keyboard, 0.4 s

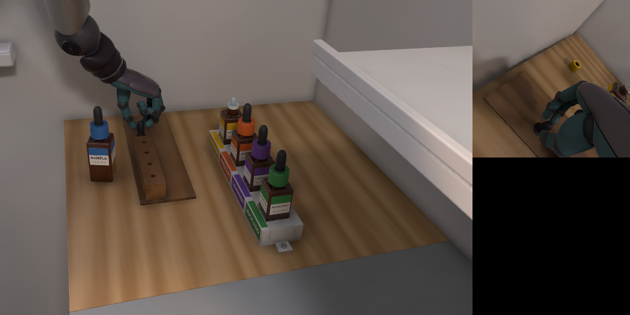R -171 491 899, 0 100 0, 84 0 53, 15, tips 15 32 124, 24 62 125, 6 62 125, -10 40 66, -21 39 60. Base. Camera 534, 4 53 85, 100 -7 0

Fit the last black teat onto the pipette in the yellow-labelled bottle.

> f2 x9 thumb 0 2 0 index 0 -6 0 middle 0 -2 0
